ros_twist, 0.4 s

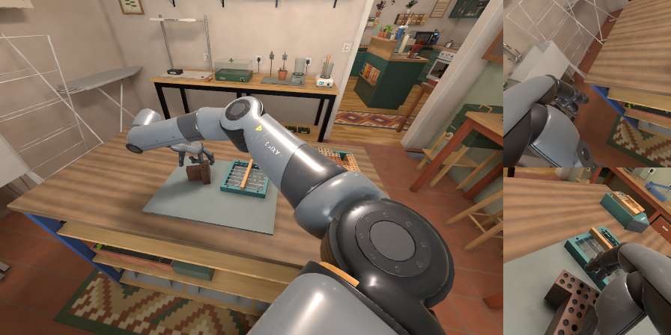R 673 -253 97, 9 -6 -99, -52 -85 0, 96, tips 16 -11 122, 29 104 124, 6 105 124, -13 40 66. L 535 283 307, 0 0 -100, -100 0 0, 96, tips 17 13 122, 29 -106 123, 6 -107 125, -18 -107 121. Base. Head -42 40. Camera 112 -35 540, 56 -52 -64, -67 -74 1

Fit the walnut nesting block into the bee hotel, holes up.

right_twist: {linear: {x: 0.003, y: -0.002, z: -0.054}, angular: {x: 0.00, y: -0.02, z: 0.00}}
right_gripper: {position: 0.083}
right_thumb: {thumb_x: 0.000, thumb_y: 0.018, thumb_z: 0.005}
right_index: {index_x: -0.003, index_y: -0.015, index_z: 0.002}
right_middle: {middle_x: 0.000, middle_y: -0.017, middle_z: 0.000}
right_ring: {ring_x: 0.000, ring_y: 0.000, ring_z: 0.000}
left_twist: {linear: {x: 0.000, y: 0.000, z: 0.000}, angular: {x: 0.00, y: 0.00, z: 0.00}}
left_gripper: {position: 0.096}
left_thumb: {thumb_x: 0.000, thumb_y: 0.000, thumb_z: 0.000}
left_index: {index_x: 0.000, index_y: 0.000, index_z: 0.000}
left_middle: {middle_x: 0.000, middle_y: 0.000, middle_z: 0.000}
left_ring: {ring_x: 0.000, ring_y: 0.000, ring_z: 0.000}
cmd_vel: {linear: {x: 0.000, y: 0.000}, angular: {z: 0.000}}
head: {pan: 0.00, tilt: 0.00}
